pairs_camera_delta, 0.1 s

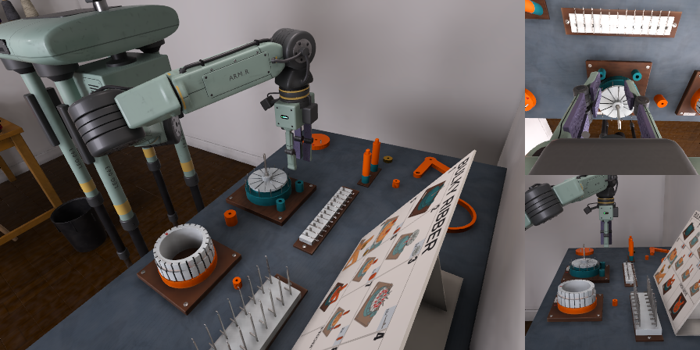R 83 -42 728, 11 82 56, -58 51 -63, 37. Base. Camera 516, -11 -82 -55

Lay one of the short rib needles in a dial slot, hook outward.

position x=+45 y=-16 z=-28 rotation rx=-0.6 ry=+0.3 rz=-0.4 grip=-14 | base forward=+0 left=+0 turn_left=+0.0
